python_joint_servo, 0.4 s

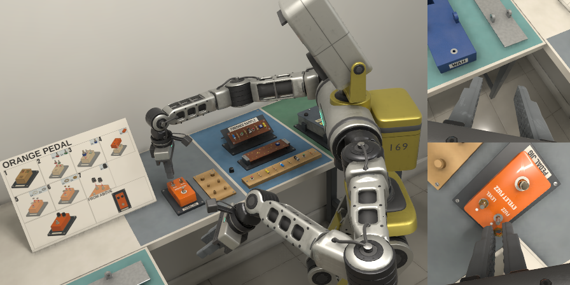R joints 83 13 -79 47 -102 92 -148, 594 -129 98, -1 0 -100, -2 100 0, 10. L joints 83 84 -90 137 -136 55 60, 438 277 162, 73 -10 -68, -14 -99 0, 39. Torso joints 431. Base. Camera 255 1098 982, 12 -84 -53, -99 -6 -14
right.servo_j([1.442, 0.223, -1.376, 0.814, -1.776, 1.610, -2.591])
right.gripper.move(0.010)
left.servo_j([1.441, 1.472, -1.573, 2.399, -2.369, 0.966, 1.043])
left.gripper.move(0.039)
torso.move(0.431)
base.move(0.000, 0.000, 0.000)

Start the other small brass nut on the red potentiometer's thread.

right.servo_j([1.436, 0.223, -1.377, 0.812, -1.777, 1.602, -2.591])
right.gripper.move(0.008)
